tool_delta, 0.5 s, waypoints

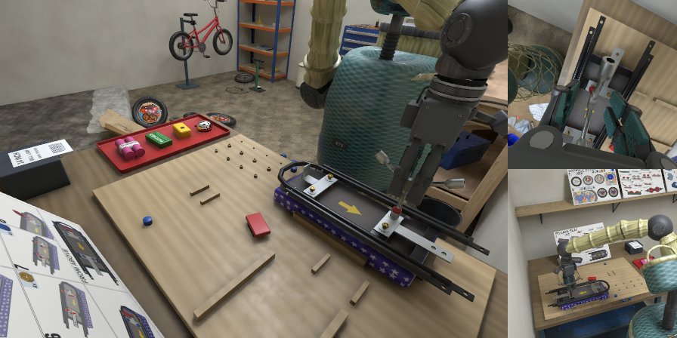R 283 260 364, 0 100 0, -64 0 -77, 54. Camera 415, 3 56 83, 100 -5 0

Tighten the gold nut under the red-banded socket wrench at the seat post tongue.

R500500459501500452500
